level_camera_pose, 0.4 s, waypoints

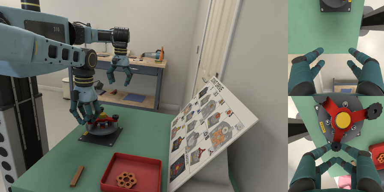R -187 307 537, 0 100 -1, 90 -1 -43, 18, tips 19 -17 131, 19 18 131, -19 5 127, -19 -5 126. L -103 227 803, 0 100 0, -98 0 20, 60, tips 18 38 131, 19 -38 131, -19 -38 131, -19 38 131. Base. Camera 403, 3 34 94, 100 -9 0
R453577384500600499590499457018t500500500i500500500m500500500r500500500 L474557451500600500402500520060t500500500i500500500m500500500r500500500 B500500500

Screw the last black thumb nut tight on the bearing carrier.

R451576387500600499521499402004t500522489i500467482m500481489r500519489
